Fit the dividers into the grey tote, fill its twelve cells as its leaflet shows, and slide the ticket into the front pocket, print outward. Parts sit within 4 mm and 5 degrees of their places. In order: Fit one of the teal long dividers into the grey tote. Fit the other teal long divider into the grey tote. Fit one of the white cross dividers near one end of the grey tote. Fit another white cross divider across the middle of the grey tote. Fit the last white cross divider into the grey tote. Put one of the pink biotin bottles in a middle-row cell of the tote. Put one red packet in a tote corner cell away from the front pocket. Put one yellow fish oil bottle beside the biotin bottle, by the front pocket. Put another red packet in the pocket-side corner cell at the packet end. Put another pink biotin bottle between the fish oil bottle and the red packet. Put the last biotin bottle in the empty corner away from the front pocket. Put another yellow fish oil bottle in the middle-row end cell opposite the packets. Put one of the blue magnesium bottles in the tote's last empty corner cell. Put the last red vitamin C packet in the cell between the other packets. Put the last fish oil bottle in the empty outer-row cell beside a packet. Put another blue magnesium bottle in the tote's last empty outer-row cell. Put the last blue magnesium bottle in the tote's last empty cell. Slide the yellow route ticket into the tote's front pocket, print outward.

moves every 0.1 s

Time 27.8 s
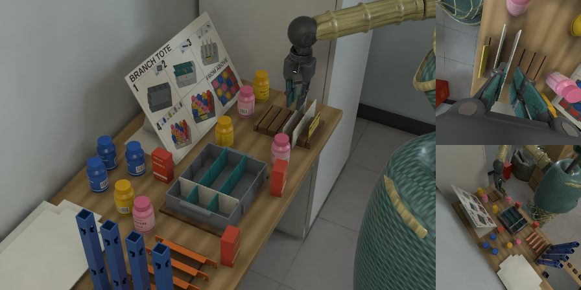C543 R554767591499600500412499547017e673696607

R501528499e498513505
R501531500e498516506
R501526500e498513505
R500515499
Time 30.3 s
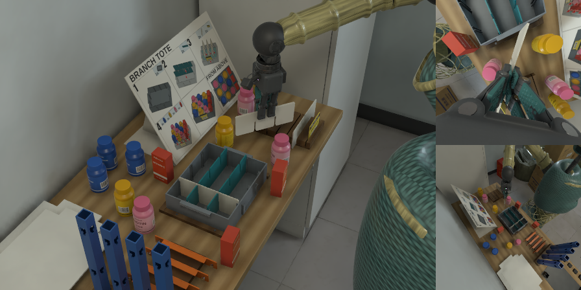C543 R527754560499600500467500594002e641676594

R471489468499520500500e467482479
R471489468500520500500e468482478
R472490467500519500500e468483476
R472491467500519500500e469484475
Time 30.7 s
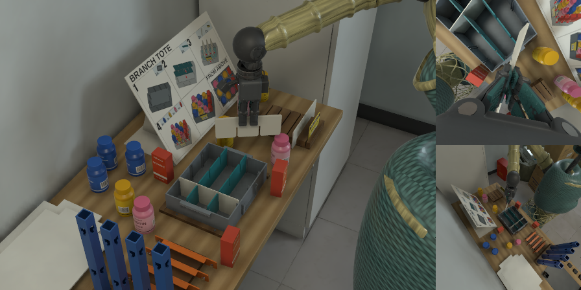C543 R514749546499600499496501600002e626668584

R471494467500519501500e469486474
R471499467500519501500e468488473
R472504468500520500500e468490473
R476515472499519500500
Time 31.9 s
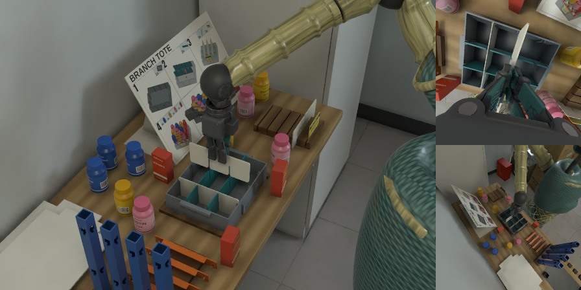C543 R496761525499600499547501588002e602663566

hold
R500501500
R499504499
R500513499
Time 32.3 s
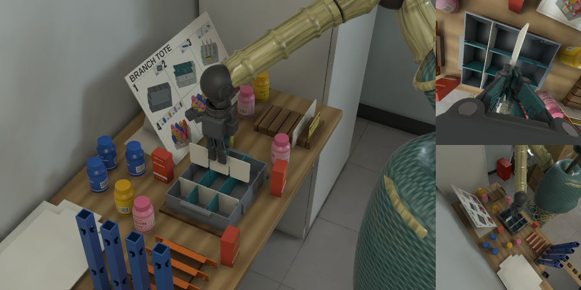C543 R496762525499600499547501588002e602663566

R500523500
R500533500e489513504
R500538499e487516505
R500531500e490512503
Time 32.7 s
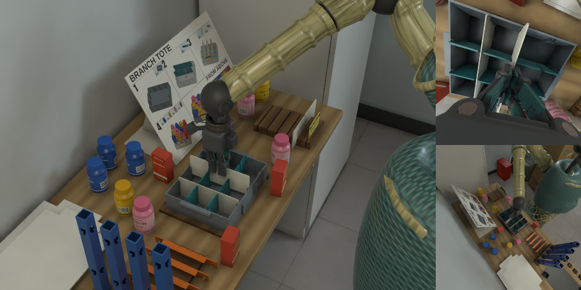C543 R496775525499600499547501588002e598668567

R500519500500500500511e494507502
R501509499
hold
hold
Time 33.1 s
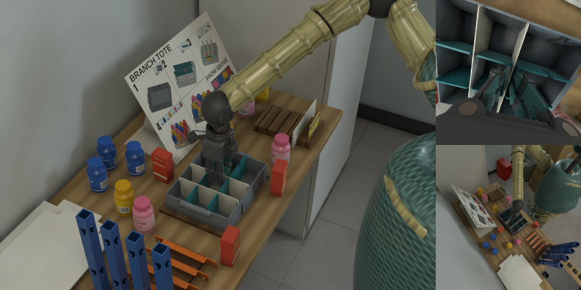C543 R496780524499600499547501588017e596670568

hold
hold
hold
R501485501500497500500
R503471503500494500500
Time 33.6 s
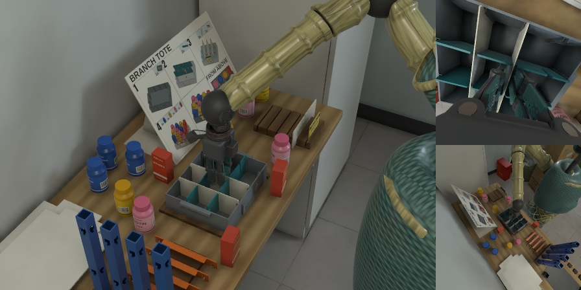C543 R496778525499600499545501589017e597669568

R511468511500488501500e523494512
R519474518500483500500e530500521
R525481525500481500500e534502525
R528486527500481500500e535504525
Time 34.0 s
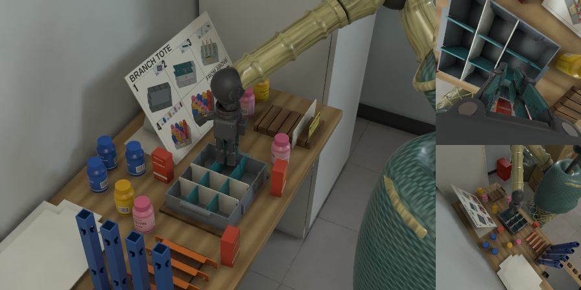C543 R503766532498600499525501597017e609667575

R530492527500481500500e536506526
R530495529500481500500e536509525
R530496529500481499500e536510523
R530496528500480499500e536511522
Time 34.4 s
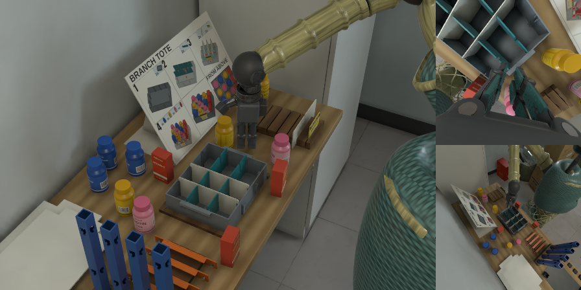C543 R516764544498600499496501600017e625671586

R530496528500480500500e536511520
R530497529500481500500e537511519
R530497529500481500500e537512517
R529497528501481499500e537511515
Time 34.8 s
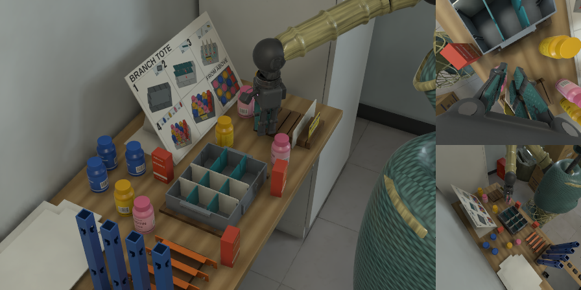C543 R530762557498600499467501594017e641676595

R529497529501481499500e536513514
R530496529500481500500e538514513
R530496529500481500500e538514512
R530496528500481500500e537514510
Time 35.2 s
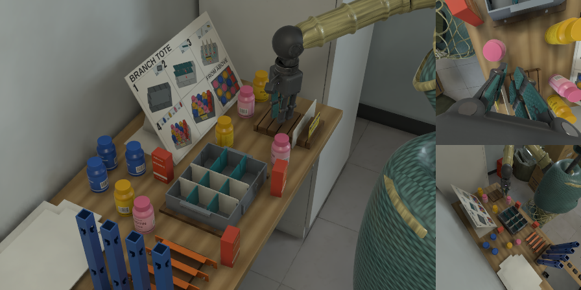C543 R543761570498600499442500581017e658682600

R529497528501481499500e536514508
R529498528501481500500e536514506
R529501528500481500500e534515505
R527505525500482499500e530516505
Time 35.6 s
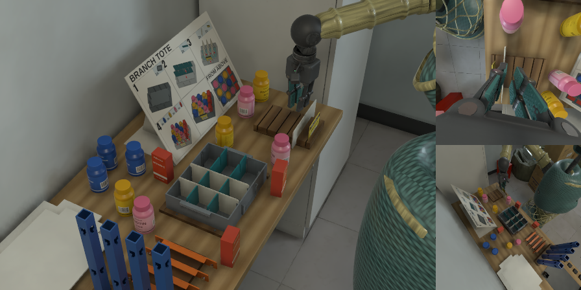C543 R556760582498600499421499561017e674688603

R518512518501485499500
R509515509501489500500
R503513502
R500508500
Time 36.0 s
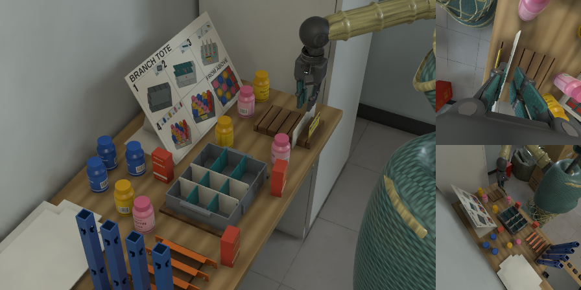C543 R561766587499600500412499548017e680693605

R500504500500500500500
R500502500
hold
hold
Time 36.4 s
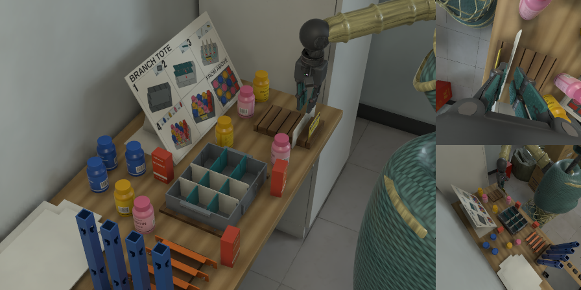C543 R561767587499600500412499547017e680694605

hold
hold
R499514500e497508504
R499528499e495514506
R500533500e495514506
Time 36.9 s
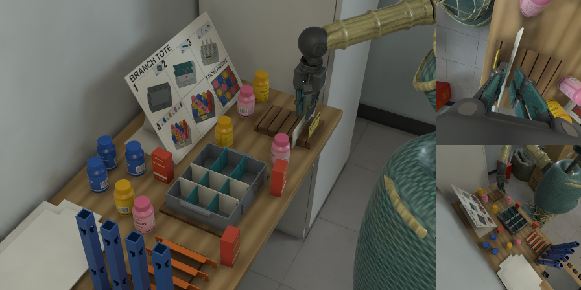C543 R561775587499600499412499548017e679697607

R500526500e497512505
R500514499e499507503
R500505499e499501500
Re501500500
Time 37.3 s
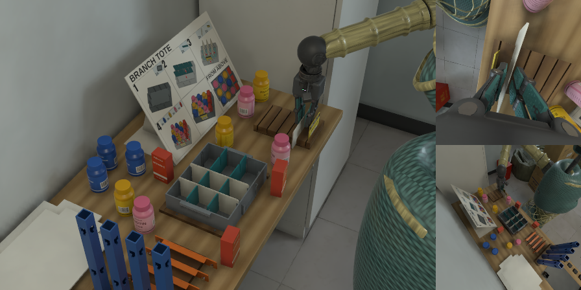C543 R561780587499600500412499548017e678700608

R500499499500500500483
hold
R499500500
hold
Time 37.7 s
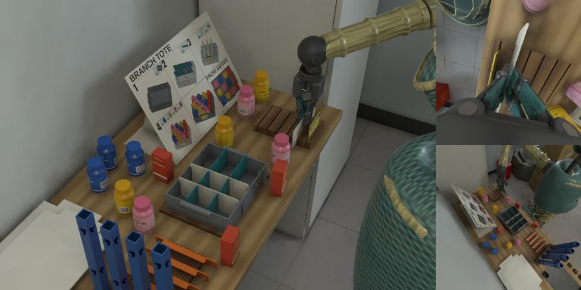C543 R561780587499600499412499547002e678700608

R500500500
hold
hold
R499485500500502500500
R499470499500505500500
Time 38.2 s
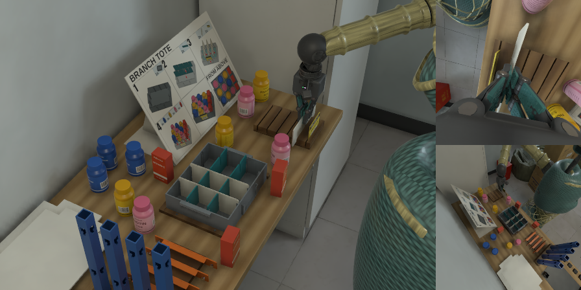C543 R561776587499600499412500548002e678699608

R495461495500511500500e499480492
R490463491500519500500e493479492
R483469487500520499500e483477491
R478474483500519499500e477477491
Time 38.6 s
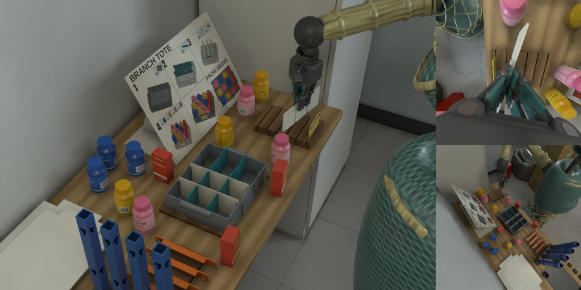C543 R556762583499600499427500569002e675690604

R475479479500519500500e473478491
R473483477500520500500e471479491
R472488476500520500500e469481490
R471491475500519500500e468482489
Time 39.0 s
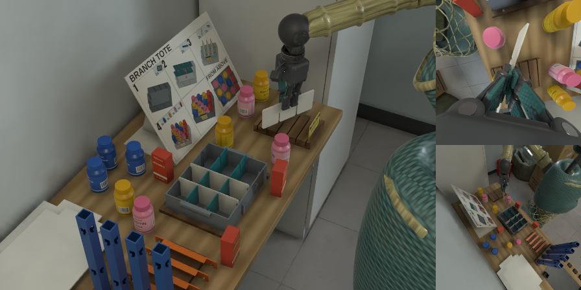C543 R544755573499600500451500587002e662681600

R471493475500519500500e467483488
R471494475500519500500e467483487
R470495475500519501500e467484485
R470495475500520501500e468484484
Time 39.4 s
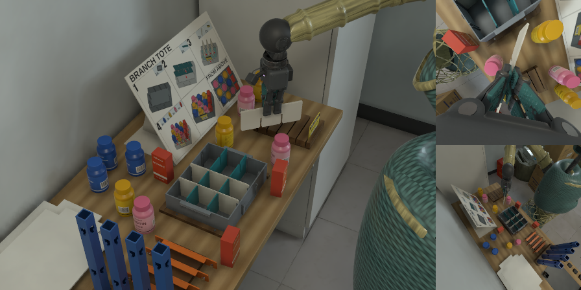C543 R531753562499600500477500597002e647673594

R471496475500520500500e467486483
R471496475499519500500e467486482
R470496475500519500500e468486481
R471496475500519500500e468486479
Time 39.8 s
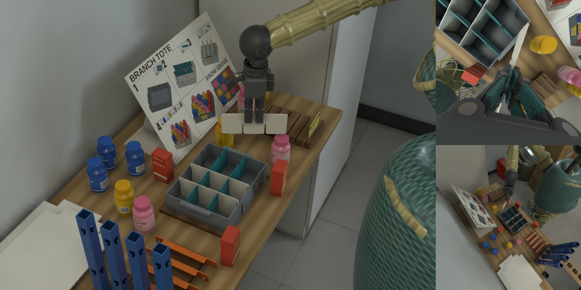C543 R518751551500600500507500600002e633667586

R471499475500520501500e468488478
R471502475500520501500e469490478
R473508477500519500500e469493479
R476514480500517500500e471496482
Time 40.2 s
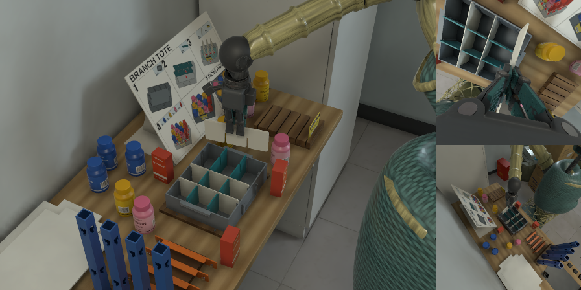C543 R506753541500600500535501594002e619662576

R485518487500514500500e480499488
R494518495500511501500e489500494
R499513499500506501500e496501499
R500507500
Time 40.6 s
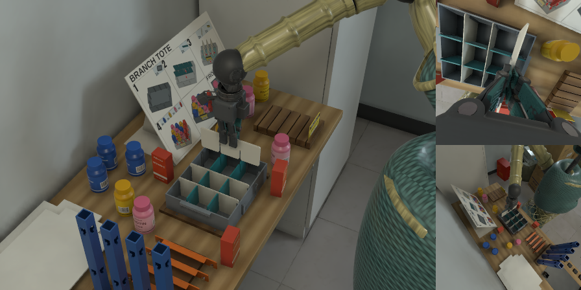C543 R503760538499600500547501588002e612662573

R500504500
R500502500
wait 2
R500500499
hold
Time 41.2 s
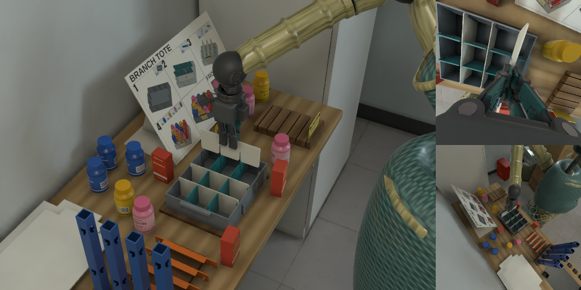C543 R503761538499600500547501588002e612663573

hold
R500502500
R500505500
R500514500
R500523500
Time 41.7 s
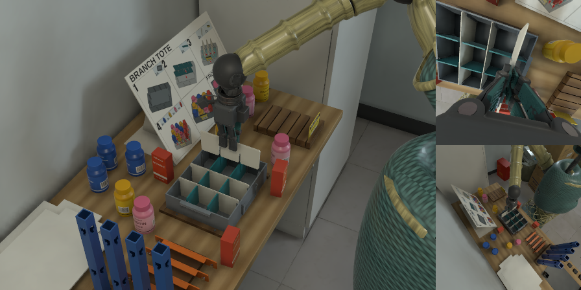C543 R503763538499600500547501588002e611663573

R500533500e489513505
R500537500e488516507
R500531500e490513505
R500520500500499500511
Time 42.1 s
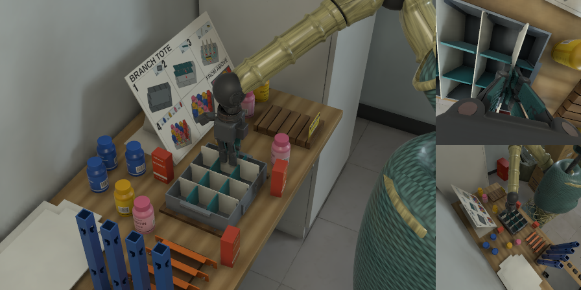C543 R503778538499600499547501588002e606669575

R501509499
hold
R500500500
hold
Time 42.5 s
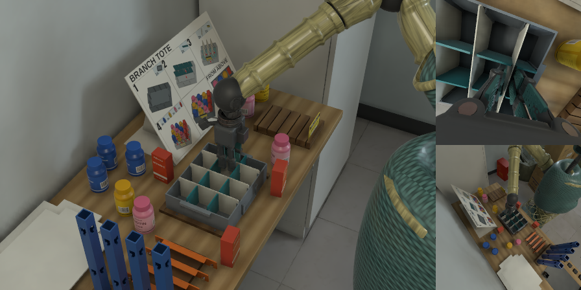C543 R503780538499600500546501589017e605670575

hold
R500483502
R501467507500501500509e515489499
R504463522e523491506
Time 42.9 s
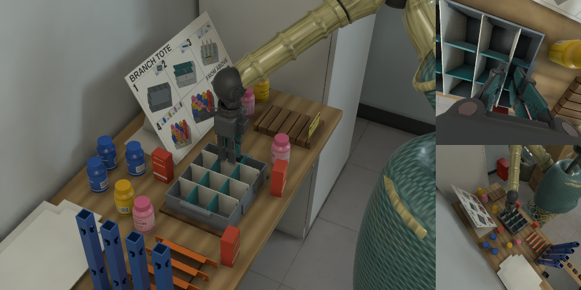C543 R504771540499600500547501588021e608667575

R508470538500500500516e526497513
R509478550e527502517
R510485553500500500506e525506518
R509490554e523508517
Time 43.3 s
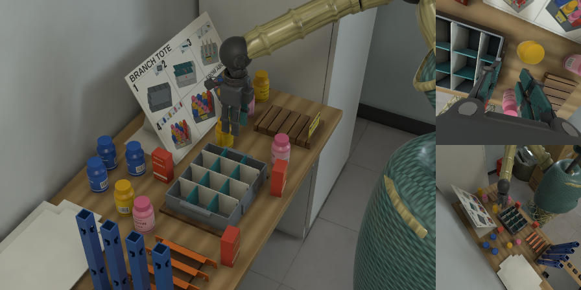C543 R508762562499600499547501588039e620668581

R510493554500500500506e520509516
R510494555e519510515
R510492555501500500507e517509513
R510492554e515510512
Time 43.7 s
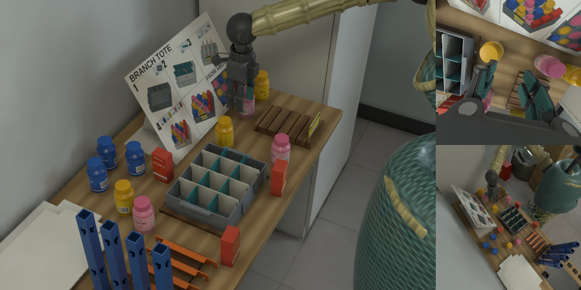C543 R512759586499600499547501588053e629672588

R510494554501500499506e513511512
R510496554
R509500550
R506508535
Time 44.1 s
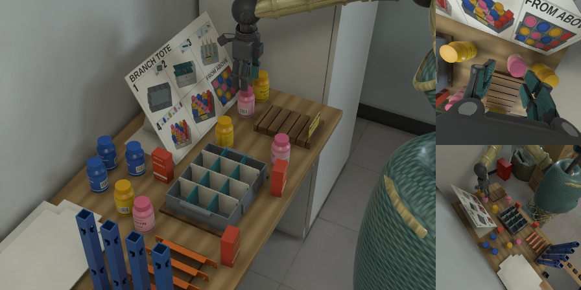C543 R517759608500600499547501588060e633677593

R503516520
R501515508e501509506
R500509502
R500504499
